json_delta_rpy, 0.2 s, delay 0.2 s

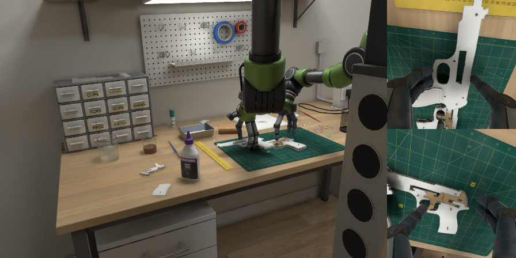R 544 -124 45, 0 0 -100, 47 -88 0, 93, tips 0 -55 145, 12 55 147, -12 55 147. L 520 66 47, -1 1 -100, 100 10 -1, 67, tips 0 43 145, 12 -42 147, -12 -41 147. Base. Camera -517 546 491, 92 -23 -32, -26 -96 -5

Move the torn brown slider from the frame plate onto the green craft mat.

{"right": {"position": {"x": 0.2, "y": 0.1, "z": -0.5}}, "left": {"grip": 0.42}}
